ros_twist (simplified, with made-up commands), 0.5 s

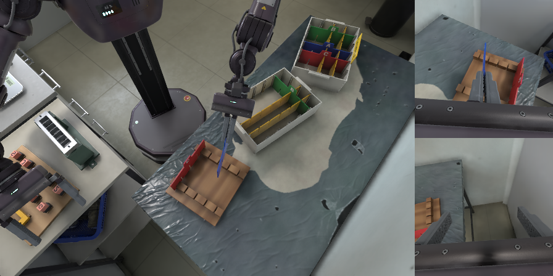R 599 -357 290, 75 23 -63, 28 -96 -1, 110. L 585 95 221, 56 -55 -63, -70 -71 0, 2. Base. Camera 816 -54 825, -39 15 -91, 47 88 -5

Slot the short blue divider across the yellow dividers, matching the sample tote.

right_twist: {linear: {x: 0.000, y: 0.000, z: 0.000}, angular: {x: 0.00, y: 0.00, z: 0.00}}
right_gripper: {position: 0.110}
left_twist: {linear: {x: -0.069, y: 0.199, z: -0.009}, angular: {x: 0.00, y: 0.00, z: 0.70}}
left_gripper: {position: 0.000}
cmd_vel: {linear: {x: 0.000, y: 0.000}, angular: {z: 0.000}}
